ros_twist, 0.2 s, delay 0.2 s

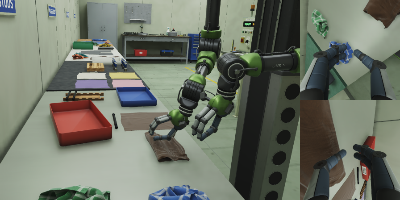R 367 -19 877, 84 -1 -54, 54 -1 84, 16, tips 0 -18 146, 12 16 147, -12 16 146. L 270 205 972, 58 13 -81, -71 -41 -57, 17, tips 0 17 146, 12 -16 146, -12 -16 147. Base. Camera 609 937 1316, -21 -93 -29, -98 21 4

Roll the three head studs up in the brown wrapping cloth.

right_twist: {linear: {x: 0.000, y: 0.000, z: -0.028}, angular: {x: -0.04, y: 0.00, z: 0.04}}
right_gripper: {position: 0.016}
right_thumb: {thumb_x: 0.000, thumb_y: 0.000, thumb_z: 0.000}
right_index: {index_x: 0.000, index_y: 0.000, index_z: 0.000}
right_middle: {middle_x: 0.000, middle_y: 0.000, middle_z: 0.000}
left_twist: {linear: {x: 0.000, y: 0.002, z: -0.001}, angular: {x: 0.00, y: 0.00, z: 0.00}}
left_gripper: {position: 0.017}
left_thumb: {thumb_x: 0.000, thumb_y: 0.000, thumb_z: 0.000}
left_index: {index_x: 0.000, index_y: 0.000, index_z: 0.000}
left_middle: {middle_x: 0.000, middle_y: 0.000, middle_z: 0.000}
cmd_vel: {linear: {x: 0.000, y: 0.000}, angular: {z: 0.00}}
